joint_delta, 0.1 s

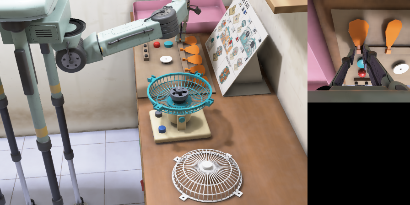R joints -10 100 -94 73 -75 90 78, 633 447 47, -7 -1 -100, 9 -100 0, 22. Torso joints 610. Base. Camera 578 -1473 1084, -3 81 -59, 100 2 -3

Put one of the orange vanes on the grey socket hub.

R500499499501499498501500
